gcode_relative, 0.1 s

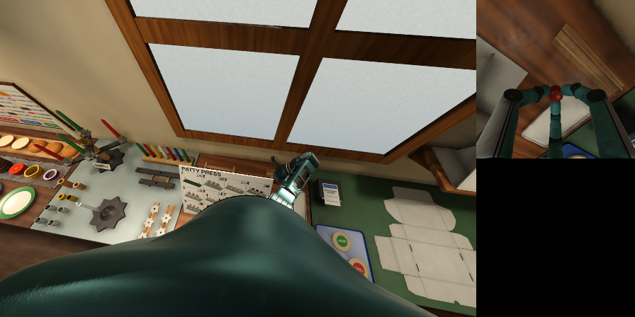R 459 -152 86, 4 0 -100, 19 -98 1, 20, tips 0 -19 152, 16 9 152, -15 9 152. Base. Camera 97 11 887, 50 9 -86, 17 -99 0

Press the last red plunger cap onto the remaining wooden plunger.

G91 G1 X-4.3 Y-6.4 Z3.7 A0.1 B-0.2 C-3.0 S4.8
